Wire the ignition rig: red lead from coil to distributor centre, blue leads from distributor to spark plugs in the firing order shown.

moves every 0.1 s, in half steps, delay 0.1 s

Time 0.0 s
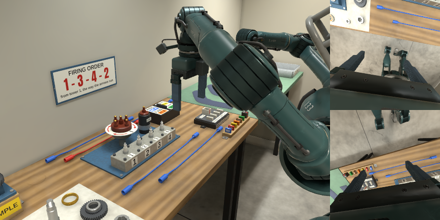C523 R574596504500600500437500422110e640553537 L518574427499600500561501579110e532534356

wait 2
L496502503502500501500
L487504507503502504500
L479508514505502507500
L472510519507504513500
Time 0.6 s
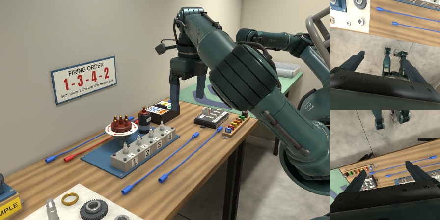C523 R574596504500600500437500422110e640553537 L516574428498600501562501578110e532534356

L463512521508506515500
L454514525511506517500
L447514530514508521500
L441514534513512526500
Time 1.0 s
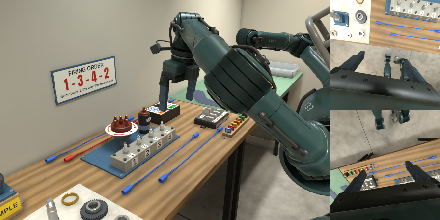C523 R574596504500600500437500422110e640553537 L507577433486599508565503576110e530536357

L434514537514514528500
L429512543514516533500
L423508545515518535500
L422504547513522539500
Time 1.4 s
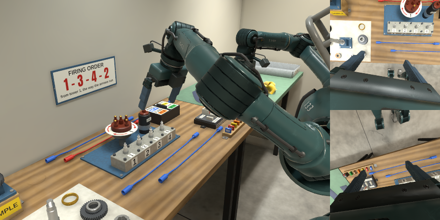C523 R574596504500600500437500422110e640553537 L493580441466592520572511569110e527539358

L423500549513526543500
L424496552511530547500
L428492557509534550500
L436490559508538552500
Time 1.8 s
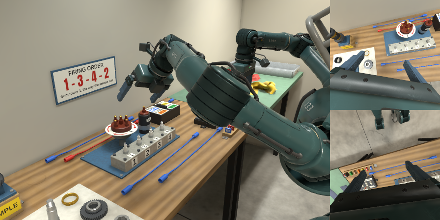C523 R574596504500600500437500422110e640553537 L476579452445575537578531554110e524543359

L447488560506542556500
L458486561503546558500
L476488562500548559500
L492492561496552562500
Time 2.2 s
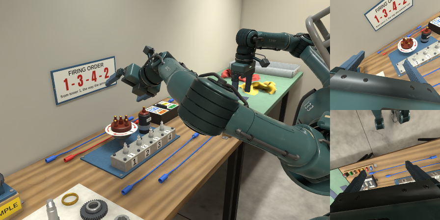C523 R574596504500600500437500422110e640553537 L465577465435549558573562530110e520548361

L510498562492556564500
L527508560490558565500
L545518556488560564500
L559526550486564568500
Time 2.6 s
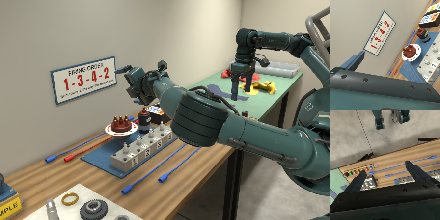C523 R574596504500600500437500422110e640553537 L469578479448525581542591499110e516555362

L573534542483566568500
L582542533481568572500
L589548525481568574500
L587556515478570574500e491518516
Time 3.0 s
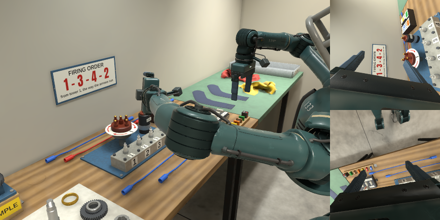C523 R574596504500600500437500422110e640553537 L485586487482519597485596478110e513562363

L583562506476572578500e492514519
L574570494475570580500e493510521
L559572484475570580500e495506522
L541574475470570580500e496502528
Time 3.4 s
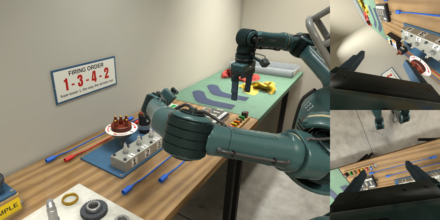C523 R574596504500600500437500422110e640553537 L502600488517538591425565487110e512565367

L521574466470568577500e498498529
L502572458467566573500e498498529
L484566450466562568500e498500529
L466558445463558564500e499498527
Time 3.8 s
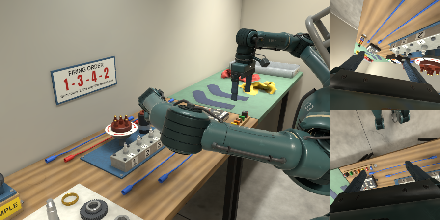C523 R574596504500600500437500422110e640553537 L505615480527571565404515524110e511565372

L454548443461552559500e499500527
L446538441460548553500e501496528
L441528441458542548500e501498528
L436514442457538545500e501500523
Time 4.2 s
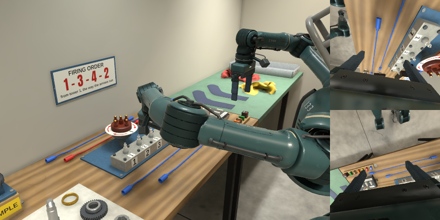C523 R574596504500600500437500422110e640553537 L495625467511594532420490559110e511565378

L437504445458532539500e501500523
L440496447460526535500e502496522
L444490452463522530500e502498517
L449482456465518527500e501500519
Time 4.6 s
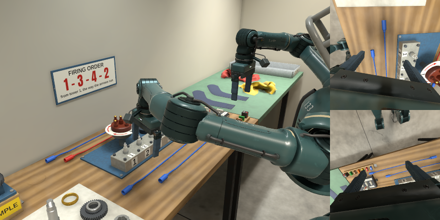C523 R574596504500600500437500422110e640553537 L481625455488599502439491579110e511565383

L457480461468514521500e502498517
L464480467470512518500e502502513
L469480469474510515500e501502512
L475480475479506514500e501498510
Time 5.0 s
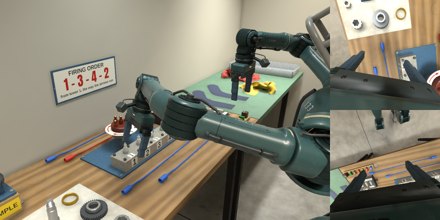C523 R574596504500600500437500422110e640553537 L472620447472594481449502586110e511565386

L483482482483504511500e502498508
L486486488487504507500e501502507
L490492493493502505500
hold
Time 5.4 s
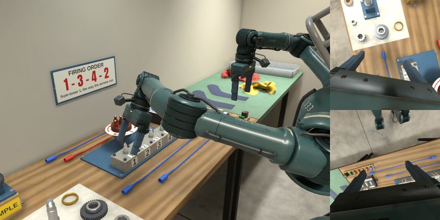C523 R574596504500600500437500422110e640553537 L468617443465589471451509587110e512565388

hold
L500500500
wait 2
R500504500 L500504500
R500516500e500516500 L500516500e500516500
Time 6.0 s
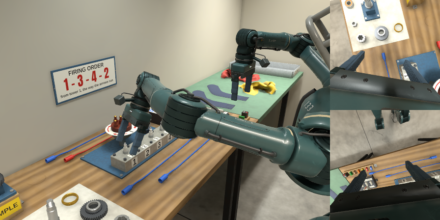C523 R574596504500600500437500422110e640553537 L468617443464589471451509587110e512565388

R500532500e500534500 L500532500e500534500
R500544500e500544500 L500546500e500544500
R500548500e500546500 L500548500e500546500
R500546500e500544500 L500546500e500544500
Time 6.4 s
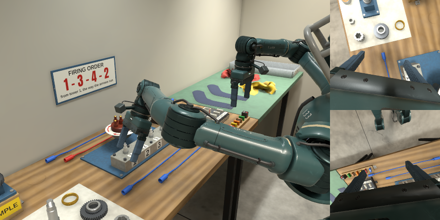C523 R574603504500600500437500422110e640559537 L468625443464589471451509587110e511571388

R500536500e501540498 L500534500e502540501
R500518500e499522497 L500518500e502524501
hold
L500498500500500500500
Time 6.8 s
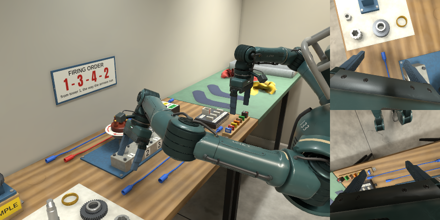C523 R574610504500600500437500422110e640567537 L468631443464589470451509587110e512579388

hold
hold
hold
B504499500
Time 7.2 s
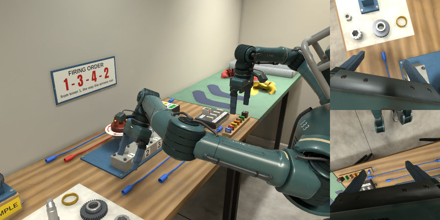C523 R574610504500600500437500422110e640567537 L468631443464589470451509587110e512579388

B513497502
B525495503
B536493504
B546491506
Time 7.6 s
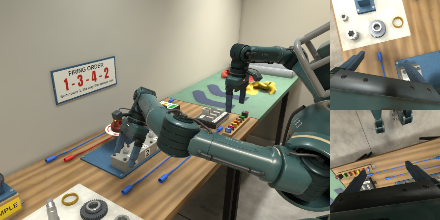C523 R569610509500600500438500422110e637567541 L463630447464589470450509586110e508579392

B554490507
B559488507
B562488507
B564487508
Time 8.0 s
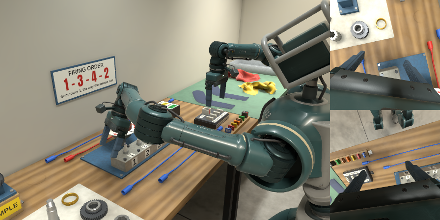C523 R551610526500600500439500420110e619567558 L447631462465589470449509585110e494579407

B563488508
B559488507
B553490507
B545491506
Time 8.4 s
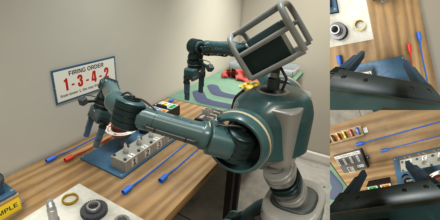C523 R531610545500600500441500419110e598567579 L428631479466589469447509584110e476579425

B536493505
B525495503
B514497501
hold
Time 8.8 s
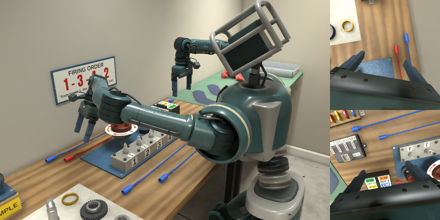C523 R520610555500600499442500418110e584567591 L417631487467589468446510583110e465579435

hold
hold
hold
hold
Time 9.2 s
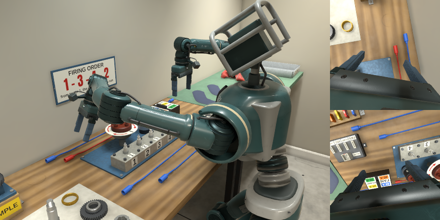C523 R520610555500600500442500418110e584567592 L417631487466589468446509583110e464579436

hold
hold
R480512507502510501460 L495504502500498500460
R457524516502520501460 L489508503499496502460
R444532520502528501460 L486512504498494504460
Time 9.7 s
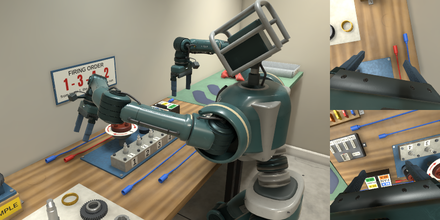C523 R518610556500600500440500420106e583567592 L417631488466589468445509583105e464579436

R439532519504532505460 L487510502500492504460
R439532519504536505460 L487508502501492503460
R441528520504538505460 L486508504499492502462
R443528521504538505460 L486510504498492504500
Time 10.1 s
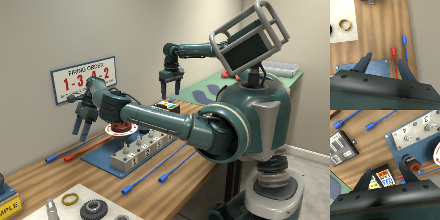C523 R506617560499600503423501436070e574569590 L414633488466588466441508580069e464581439

R446526521504536505468e465500481 L485510503500490504500
R447526519505536503500 L485510503500490504500
R448524520505538503500 L484510505499490506500
R450524521504538505500 L484510505499488506500
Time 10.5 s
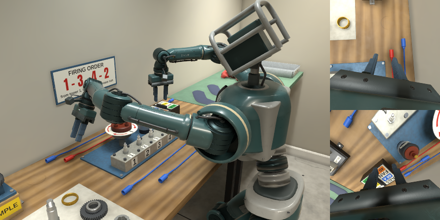C523 R493623564498600507408501460034e566570585 L411635489466587463435507576040e464582444

R451522519504536505500 L486510504500488504500
R452522517504536505500 L486510504500488504500
R454520518504538505500 L485510503500490504500
R456520519504538505500 L485508503500490504500
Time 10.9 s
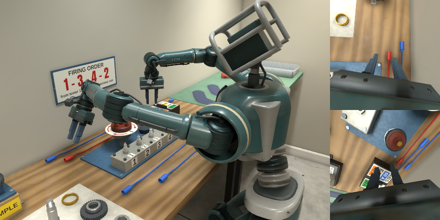C523 R483629569498599511401499488029e557573580 L407637490466585459428504569040e465584449

R456520519505536503500 L485508503499490506500
R456522519505536503500 L486510504497490505500
R456522517503538504500 L489512503498490504500
R459524517504538505500 L490514501501492503500
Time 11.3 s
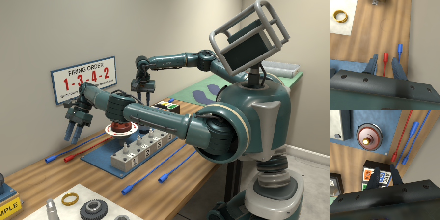C523 R473633573499599515401497516029e548577573 L404639491466583456423502564040e466587454

R462526516504536505500 L490516501501492503500
R466530513504534505500 L493516501498492504500
R471532512505534503500 L497518501
R483532507504528502500 L498516499499498502500
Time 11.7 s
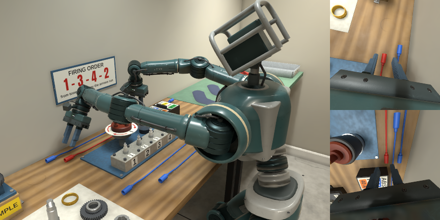C523 R465639576501598517410493543029e539583564 L402642491467582454419501558040e467590458

R491530504504522502500 L498514499502498501500
R496518503
hold
R500500500499500502500
